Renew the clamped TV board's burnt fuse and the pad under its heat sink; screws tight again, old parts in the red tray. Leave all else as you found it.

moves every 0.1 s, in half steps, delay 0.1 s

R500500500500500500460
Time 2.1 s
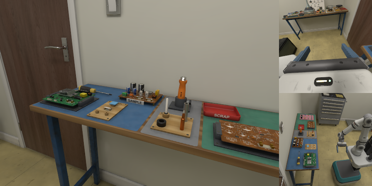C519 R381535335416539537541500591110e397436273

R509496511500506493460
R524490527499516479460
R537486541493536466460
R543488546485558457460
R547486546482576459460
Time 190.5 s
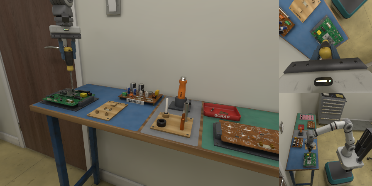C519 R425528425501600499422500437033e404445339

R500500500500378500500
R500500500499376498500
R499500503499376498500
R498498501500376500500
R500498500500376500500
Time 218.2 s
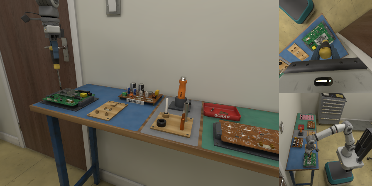C519 R407528432499600499433500575033e398447343

R502500499500376500500
R503500498500376500500
R502498499502376499500
R502498499502378499500
R502498499499378498500
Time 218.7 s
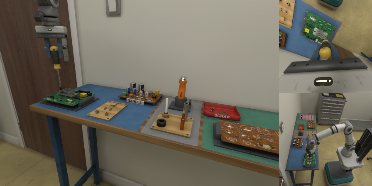C519 R407528432500600499403500475033e398446343

R503500501499376498500
R501500502500376500500
R503500501500376500500
R503498501502376499500
R501498502502376499500
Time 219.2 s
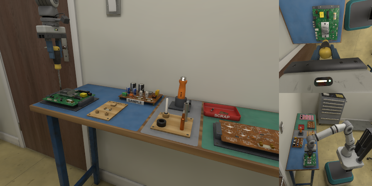C519 R408528432501600500477500403033e398446343

R499498503500376500500
R499500503500376500500
R499504503500376500500
R498506501500384500500
R498510501500424500500
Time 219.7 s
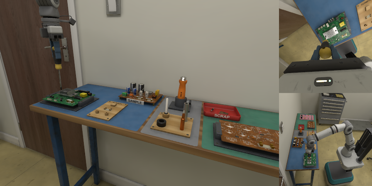C519 R408529432500600501576501435033e398446343

R500514500500478500500
R501510497500544500500
R501504497500592500500
R501504497500618500500
R501504497498624501500
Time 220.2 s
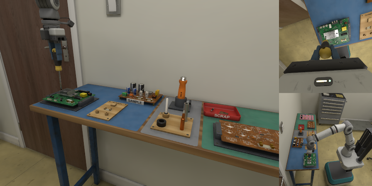C519 R408530432500600502578501437033e398446343

R501504497498626501500
R499504498498626501500
R498504497500626500500
R498504497500626500500
R499504498498626501500
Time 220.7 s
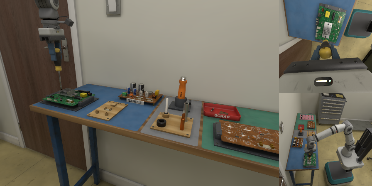C519 R408531432501600501480501402033e398446343

R497504499499626503500
R497504499499626503500
R497504499500626500500
R497504499499626503500
R498504501501626502500
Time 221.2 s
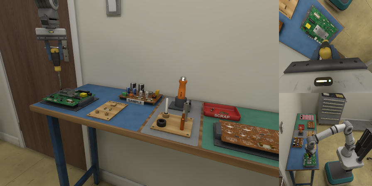C519 R407531432501600499404501473033e398447343

R498504501501626502500
R498504501498626501500
R499504503499626503500
R499504503501626502500
R499504503500626500500
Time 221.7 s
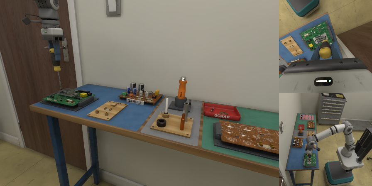C519 R407531432500600499431501573033e398447344

R499504503500626500500
R501504502501626502500
R501504502501618502500
R501504502500578500500
R500504500500534500500
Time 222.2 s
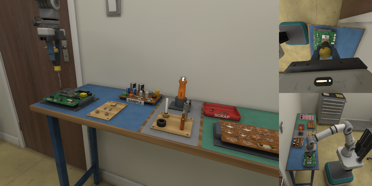C519 R407531432499600500532500595033e398447344

R500504500
hold
R500502500
R500492500
R500484500500492500500
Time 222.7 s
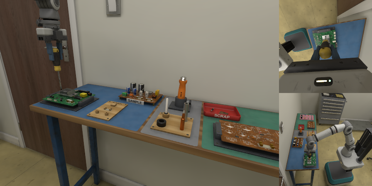C519 R407531432499600500545500589033e398447344

R500484500500452500500
R499492498500408500500
R499498498500382500500
R499498498499376498500
R501500497499376498500
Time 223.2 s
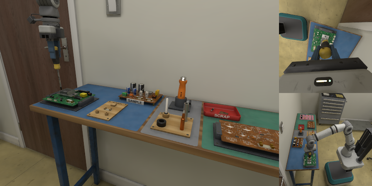C519 R407528432499600500493500600033e398447343

R501500497500376500500
R501500497500376500500
R501498497500376500500
R501498497500376500500
R502498499500378500500
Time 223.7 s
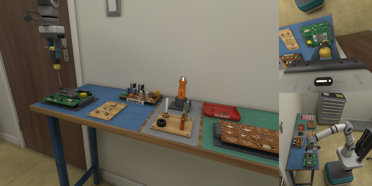C519 R407528432500600499408500539033e398446343

R502500499500378500500
R502500499501376497500
R502500499501376497500
R503498501500376500500
R503498501500376500500
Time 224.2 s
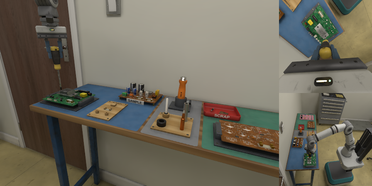C519 R407528432501600500423501437033e398446342

R504498502500376500500
R501498502500376500500
R499500503500376500500
R499500503502376499500
R500500500502376499500
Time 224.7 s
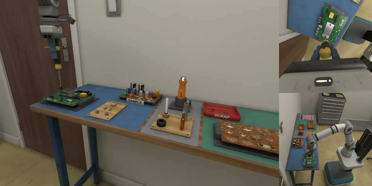C519 R408528432501600500521500402033e398446343

R500500500500376500500
R499506503500384500500
R499512503500424500500
R500514500500478500500
R501510497500544500500
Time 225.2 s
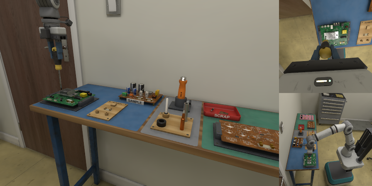C519 R408530433500600501593501462033e398446343

R501504497500592500500
R501504497500618500500
R499504498498624501500
R499504498498626501500
R498504497500626500500
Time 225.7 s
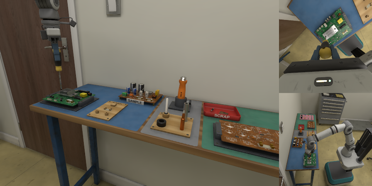C519 R408531432501600501544501410033e398446343

R498504497500626500500
R498504497501626502500
R499504498499626503500
R499504498499626503500
R497504499499626503500
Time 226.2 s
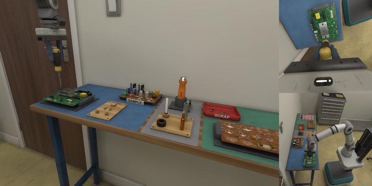C519 R408531432502600500441501420033e398446343

R497504499499626503500
R497504499498626501500
R498504501498626501500
R498504501501626502500
R498504501501626502500
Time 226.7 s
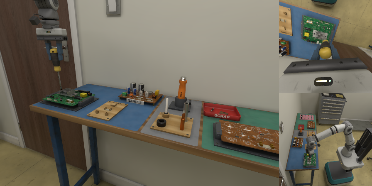C519 R407531432501600499401501516033e398447344

R498504501501626502500
R499504503498626501500
R499504503498626501500
R499504503500626500500
R501504502500626500500
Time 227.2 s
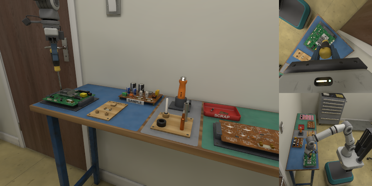C519 R407531432499600499469501595033e398447344

R501504502501618502500
R501504502501578502500
R500504500500532500500
hold
hold
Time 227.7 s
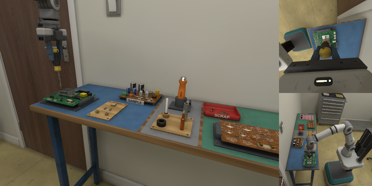C519 R407531432499600500545500590033e398447344

R500492500
R500484500500494500500
R500484500500452500500
R499492498500406500500
R499498498500382500500
R500498496500378500500
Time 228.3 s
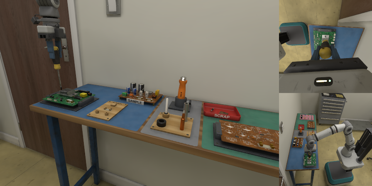C519 R407529432499600500514500599033e398447343

R500498496500376500500
R501500497499376498500
R502500499499376498500
R502500499500376500500
R502498499500376500500
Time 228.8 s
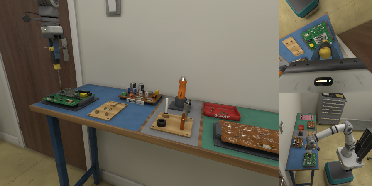C519 R407529432500600498419501558033e398447343

R502498499500378500500
R502498499500378500500
R502500499500376500500
R502500499502376499500
R502500499502376499500
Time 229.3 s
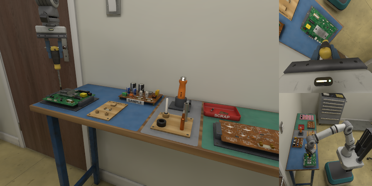C519 R408529432501600499411500455033e398446343

R503498501500376500500
R501498502499376498500
R501500502499376498500
R501498502500376500500
R501498502500376500500
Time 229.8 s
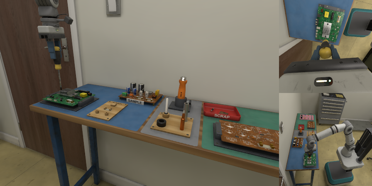C519 R408529432501600500499500400033e398446343

R499500503500376500500
R498502501500376500500
R498506501500384500500
R500512500501424502500
R498514501501478502500
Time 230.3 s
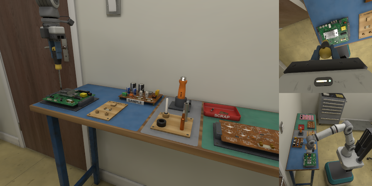C519 R408529432500600501588500452033e398446343

R502510499500544500500
R501504497500592500500
R501504497500618500500
R501504497498626501500
R499504498498626501500
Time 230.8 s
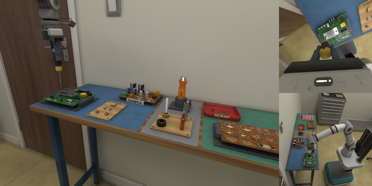C519 R408531432500600502563501422033e398446343

R499504498498626501500
R498504497500626500500
R498504497500626500500
R499504498498626501500
R499504498499626503500
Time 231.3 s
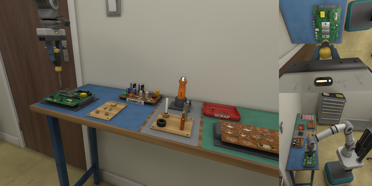C519 R408531432502600501460501409033e398446343

R499504498499626503500
R497504499500626500500
R498504501498628501500
R498504501499628503500
R498504501501626502500
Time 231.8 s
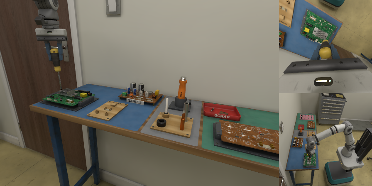C519 R407531432501600499400501494033e398447344

R498504501500626500500
R498504501500628500500
R499504503501628502500
R499504503501628502500
R499504503501626502500
